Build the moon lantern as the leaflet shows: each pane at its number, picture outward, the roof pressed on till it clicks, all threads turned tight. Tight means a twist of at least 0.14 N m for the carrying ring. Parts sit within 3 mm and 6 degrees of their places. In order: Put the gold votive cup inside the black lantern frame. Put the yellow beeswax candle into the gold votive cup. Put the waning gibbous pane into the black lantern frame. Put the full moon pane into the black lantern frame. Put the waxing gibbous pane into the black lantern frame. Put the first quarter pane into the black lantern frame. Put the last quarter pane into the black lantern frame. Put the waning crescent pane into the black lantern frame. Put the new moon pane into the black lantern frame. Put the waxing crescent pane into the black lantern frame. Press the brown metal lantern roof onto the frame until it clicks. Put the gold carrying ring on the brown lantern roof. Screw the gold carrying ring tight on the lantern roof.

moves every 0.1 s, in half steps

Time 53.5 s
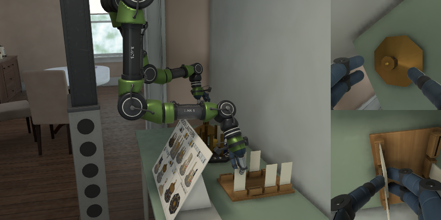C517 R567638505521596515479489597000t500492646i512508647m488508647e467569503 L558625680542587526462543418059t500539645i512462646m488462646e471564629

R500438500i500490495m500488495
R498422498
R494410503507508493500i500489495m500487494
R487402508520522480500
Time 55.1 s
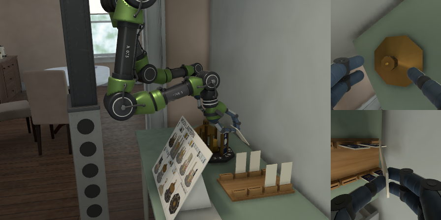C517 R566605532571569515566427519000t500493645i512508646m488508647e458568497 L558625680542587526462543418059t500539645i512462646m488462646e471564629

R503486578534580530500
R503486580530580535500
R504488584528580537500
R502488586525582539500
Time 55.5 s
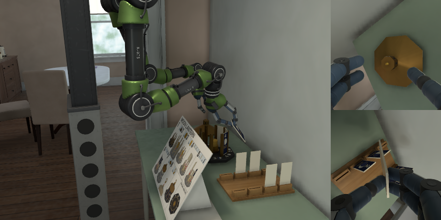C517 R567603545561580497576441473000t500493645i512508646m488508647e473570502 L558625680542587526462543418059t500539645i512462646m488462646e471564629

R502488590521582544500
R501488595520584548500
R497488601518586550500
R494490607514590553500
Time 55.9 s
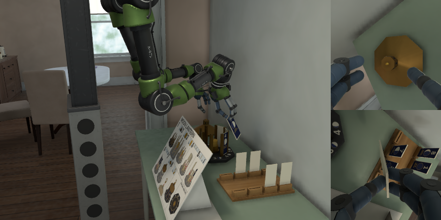C517 R567602561533593484565465433000t500493645i512508646m488508647e490568513 L558625680542587526462543418059t500539645i512462646m488462646e471564629

R489492616512592555500
R484494623511594557500
R477500617508586553500
R474508604507574543500
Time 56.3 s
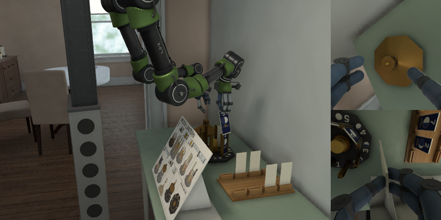C517 R564602581493598482530485406000t500493645i512508646m488508647e504563524 L558625681542587526462543418059t500539645i512462646m488462646e471564629

R476512575505554530500
hold
R492504515503514506500
hold
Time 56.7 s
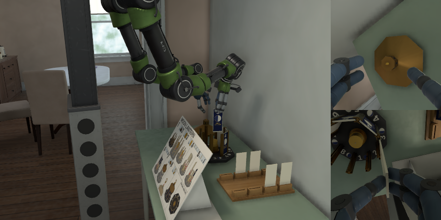C517 R560603591476596487509489401000t500493645i512508646m488508647e507561528 L558625681542587526462543418059t500539645i512462646m488462646e471564629

hold
hold
R500512496502498500500
R500522496502496500500
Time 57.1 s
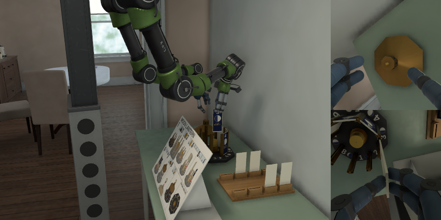C517 R560604591476596488508489401000t500493645i512508646m488508647e507561528 L558625680542587526462543418059t500539645i512462646m488462646e471564629

R498532496502496500500
R498538496
R498554496
R500572496
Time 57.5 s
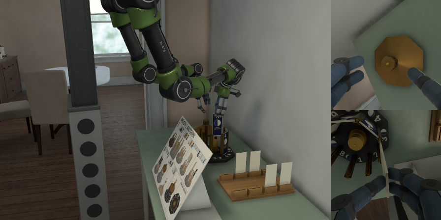C517 R560610591476596488510490401000t500493645i512508646m488508647e507561527 L558625681542587526462543418059t500539645i512462646m488462646e471564629

R500588498
R498596498
R498596498
R498590496
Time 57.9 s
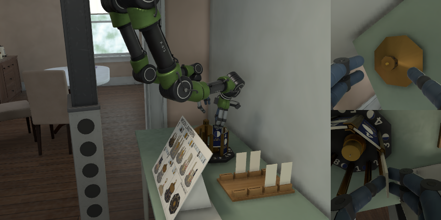C517 R560626591476596488510490401000t500493645i512508646m488508646e507561528 L558625680542587526462543418059t500539645i512462646m488462646e471564629

R498572498
R498554498
R498530498
hold
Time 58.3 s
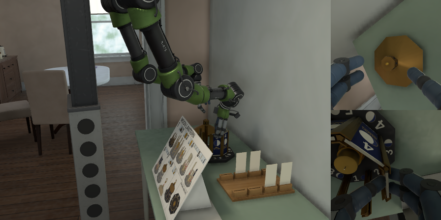C517 R560636591476596488510490401000t500493645i512508646m488508646e508560529 L558625681542587526462543418059t500539645i512462646m488462646e471564629

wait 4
Rt500507497i500494498m500494498
Rt500499500i500499500m500499500
R500498498t500498500i500502500m500501500
R498492496t500498500i500503500m500503500
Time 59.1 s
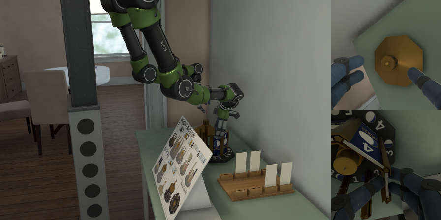C517 R560636591476596488510490401001t500491645i512510646m488509647e508560529 L558625680542587526462543418059t500539645i512462646m488462646e471564629

R498462498t500497500i500504500m500504500
R501430492500498498500t500491500i500508500m500508500
R516428466499490490500t500489500i500509500m500510500
R532448432498482482500i500507500
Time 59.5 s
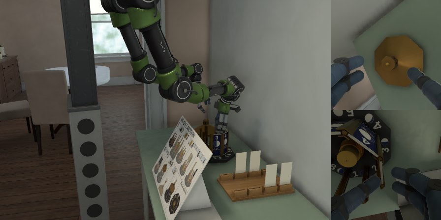C517 R562627588480597487512490401018t500482645i512517646m488517647e506562527 L558625681542587526462543418059t500539645i512462646m488462646e471564629

R548476406496476478500
R558494393496474480500
R564504390496478484500
R568508392496482486500
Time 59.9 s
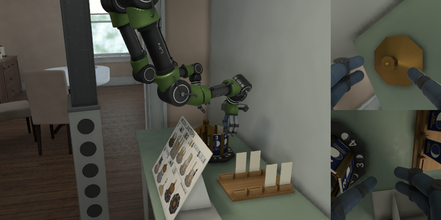C517 R572626571492598484524486404024t500479645i512520647m488520647e505564521 L558625680542587526462543418059t500539645i512462646m488462646e471564629

R573508395499490488500
R575508397501496488500
R577506397506504483500
R573504399511508477500
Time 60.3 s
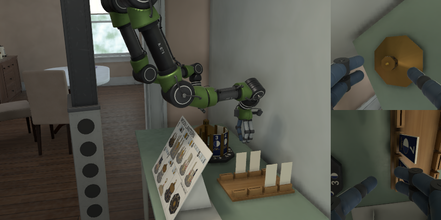C517 R585628554500599485525486404024t500479645i512520647m488520647e508563516 L558625681542587526462543418059t500539645i512462646m488462646e471564629

R562510410513510472500
R548514428513510470500
R529512454
R514506478503504488500
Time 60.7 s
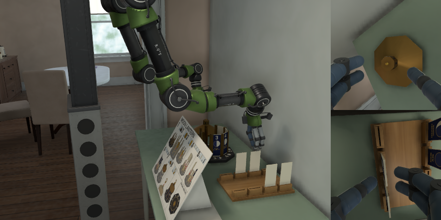C517 R593630543513599492518489402024t500479645i512520647m488520647e505565511 L558625680542587526462543418059t500539645i512462646m488462646e471564629

hold
hold
hold
hold
hold
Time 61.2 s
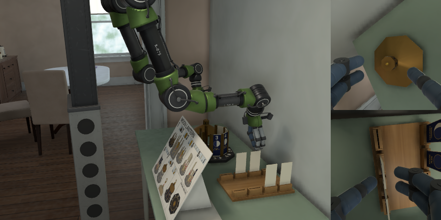C517 R594630543515599491518489402024t500479645i512520647m488520647e505565511 L558625680542587526462543418059t500539645i512462646m488462646e471564629

hold
R496498498
hold
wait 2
R498516500t500504500i500496500m500495500
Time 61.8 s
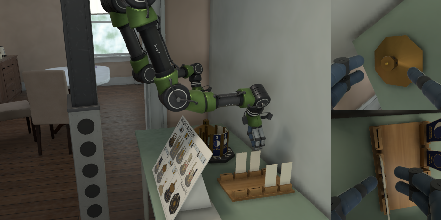C517 R594630543515599491518489402024t500479645i512520647m488520647e504565510 L558625680542587526462543418059t500539645i512462646m488462646e471564629

R498532500500500502500t500505500i500495500m500494500
R498544500t500505500
R500542500t500505500i500495500m500494500
R500530500t500505500i500495500m500494500
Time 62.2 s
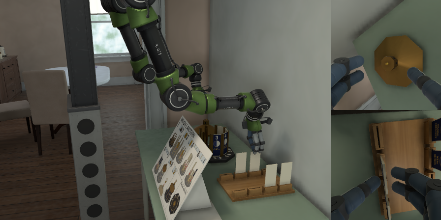C517 R593636543514599491518489402013t500485645i512515647m488514647e506565511 L558625680542587526462543418059t500539645i512462646m488462646e471564629

Rt500505500i500495500m500494500
Rt500505500i500495500m500494500
Rt500505500i500495500m500494500
Rt500505500i500495500m500495500
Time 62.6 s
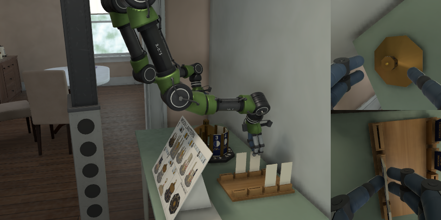C517 R594638543514599491518489402001t500490646i512509647m488508647e506564511 L558625680542587526462543418059t500539645i512462646m488462646e471564629

Rt500500499i500495500m500499499
Rt500506497i500496498m500494497
R498496498t500511494i500493496m500490495
R498474498t500516492i500491495m500487494
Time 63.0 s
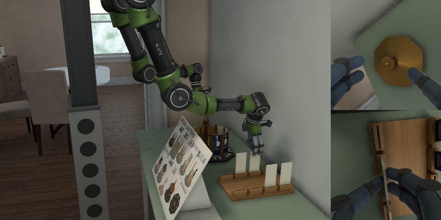C517 R594638543514599491518489402000t500491645i512507647m488507647e506564511 L558625680542587526462543418059t500539645i512462646m488462646e471564629

R498450498
R498428498
R496416502t500513494
R493410525500502498500
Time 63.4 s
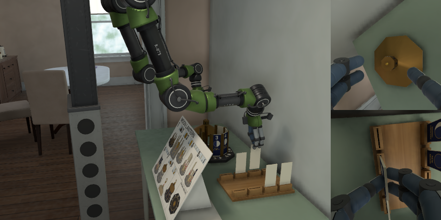C517 R594628543514599492518489402000t500492644i512507646m488506647e505565511 L558625680542587526462543418059t500539645i512462646m488462646e471564629

R488408552497504494500
R481414581495506493500
R473422600495506493500
R464432611495506493500
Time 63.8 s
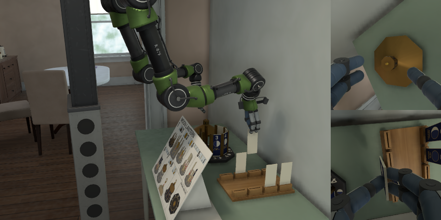C517 R591614554517598489515486402000t500492645i512507646m488506647e503565514 L558625680542587526462543418059t500539645i512462646m488462646e471564629

R457438616493506493500
R451442616493506495500
R447446617
R443452615498504498500
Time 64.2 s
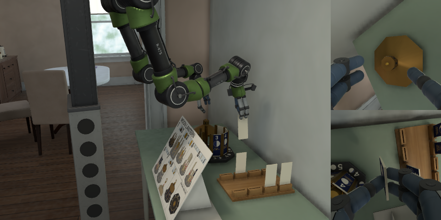C517 R584604574520597485511482402000t500492645i512507646m488506647e502564520 L558625680542587526462543418059t500539645i512462646m488462646e471564629

R439458616498504500500
R437466616500504502500
R435472616502504504500
R433482616505504506500
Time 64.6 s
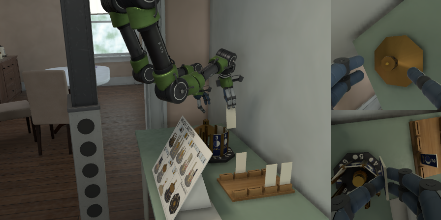C517 R574598593519597483509481402000t500492645i512507646m488506647e503562528 L558625680542587526462543418059t500539645i512462646m488462646e471564629

R433492616507504507500i500490495
R435504616509506507500
R439514614511506507500
R447526599511506505500
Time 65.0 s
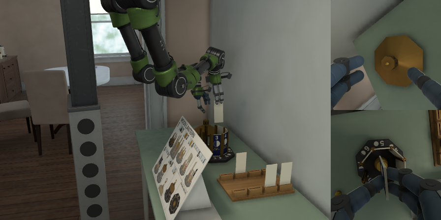C517 R563598613515598486506485401000t500492645i512507646m488506647e503560537 L558625681542587526462543418059t500539645i512462646m488462646e471564629

R459532577508504503500
R475528545506504503500
R488514519504502502500
hold
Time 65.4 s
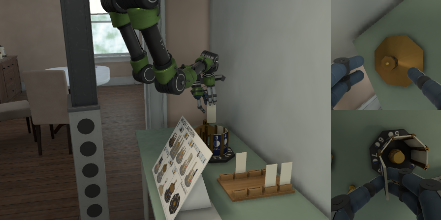C517 R558603623513599489504489401000t500492645i512507646m488506647e502558541 L558625681542587526462543418059t500539645i512462646m488462646e471564629

hold
hold
hold
hold
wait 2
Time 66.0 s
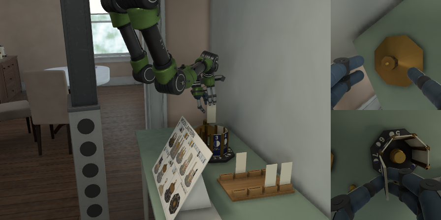C517 R558603623513599490504489401000t500492645i512507646m488506647e502558541 L558625681542587526462543418059t500539645i512462646m488462646e471564629

R500498496
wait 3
R498504496498498502500
R500510496494496503500
R500522496
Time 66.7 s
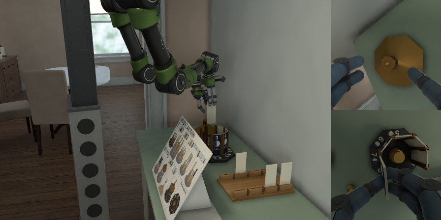C517 R558604623512599488506488401000t500492645i512507646m488506647e502558541 L558625681542587526462543418059t500539645i512462646m488462646e471564629

R500532498
R498548498
R498562496
R498582496
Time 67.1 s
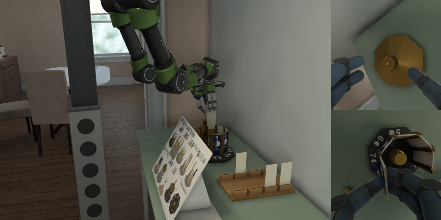C517 R558613623512599487506487401000t500492645i512507646m488506647e503557542 L558625681542587526462543418059t500539645i512462646m488462646e471564629

R498598496
R498606496
R500602496
R500584498
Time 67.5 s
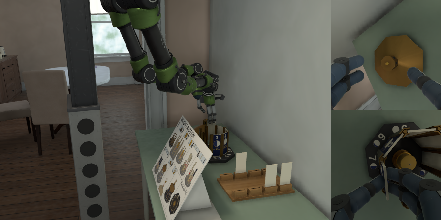C517 R558630623512598487506486401000t500492645i512507646m488506647e503557543 L558625681542587526462543418059t500539645i512462646m488462646e471564629

R500562498
R498536496
R498516496
hold
